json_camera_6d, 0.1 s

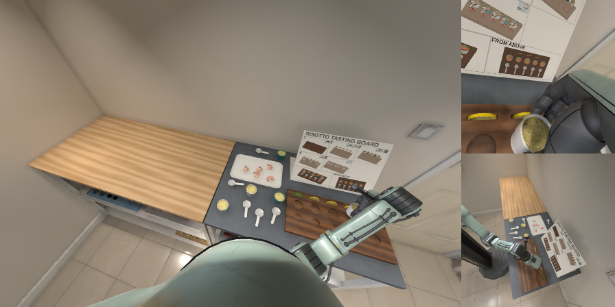R 568 251 689, -10 72 69, 79 -37 49, 49, tips 20 21 149, 31 89 150, 8 89 150, -13 51 67. Base. Camera 787, 0 -68 -73
{"arm": {"position": [0.568, 0.251, 0.689], "rotation": [-0.607, -0.591, 0.531, 0.789, -0.368, 0.493], "gripper": 0.049, "thumb": [0.020, 0.021, 0.149], "index": [0.031, 0.089, 0.150], "middle": [0.008, 0.089, 0.150], "ring": [-0.013, 0.051, 0.067]}, "base": [0.000, 0.000, 0.000]}

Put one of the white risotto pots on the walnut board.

{"arm": {"position": [0.618, 0.261, 0.679], "rotation": [-0.565, -0.605, 0.561, 0.820, -0.337, 0.462], "gripper": 0.035, "thumb": [0.020, 0.031, 0.147], "index": [0.031, 0.085, 0.149], "middle": [0.008, 0.084, 0.149], "ring": [-0.013, 0.050, 0.068]}, "base": [0.000, 0.000, 0.000]}
